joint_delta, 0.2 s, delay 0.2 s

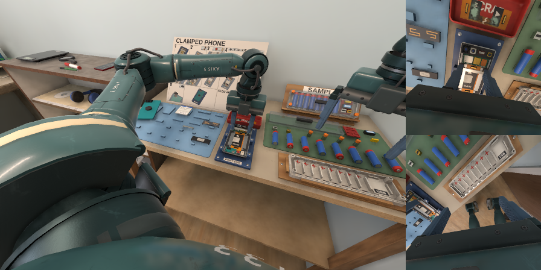R joints 111 3 -91 67 -71 98 -114, 479 38 175, 0 0 -100, 0 -100 0, 110. L joints 98 57 -94 98 -85 92 -111, 473 296 55, 1 0 -100, 47 -88 0, 45. Torso joints 246. Base. Head 48 40. Camera 86 63 383, 51 57 -64, 74 -67 0

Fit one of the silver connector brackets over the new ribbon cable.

L493500498501495491500490 B500500500
